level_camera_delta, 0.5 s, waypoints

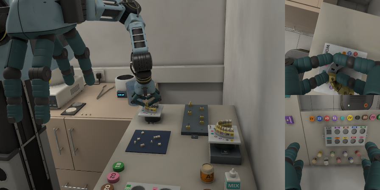R -128 114 333, 0 100 0, 23 0 97, 112, tips 19 -66 131, 19 66 131, -19 66 131, -19 -66 131. L -16 428 1005, 1 93 37, 100 -2 2, 0, tips 19 7 108, 19 -7 107, -19 -13 109, -19 13 109. Base. Camera 489, -3 36 93, 100 8 0

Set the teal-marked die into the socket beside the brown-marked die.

R500500500t500500500i500500500m500500500r500500500 L500508500500500500501t500500500i500500501m500502499r500498499 B500500500
